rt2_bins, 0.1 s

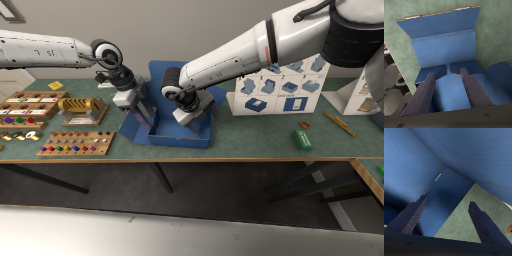R 479 -35 918, 25 -39 -88, 49 -74 47, 88. L 477 200 930, 0 -18 -98, 100 -3 1, 53. Base. Head 4 53. Camera 143 5 1331, 60 4 -80, 7 -100 0

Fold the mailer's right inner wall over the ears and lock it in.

0 129 128 129 126 127 141 72 128 128 128 128 128 128 148 128 128 128 128 128
